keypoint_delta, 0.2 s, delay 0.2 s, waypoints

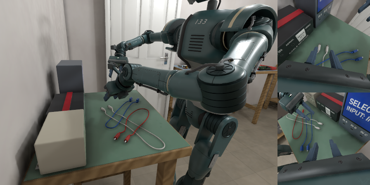R -129 206 853, -14 71 -69, -98 0 20, 38. L -115 257 643, -48 69 54, 75 0 66, 39. Base. Camera 1238, 2 33 94, 100 -5 0

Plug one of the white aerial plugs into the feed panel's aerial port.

R501500500484500503513500497 L499500500486501487515502513 B500500500
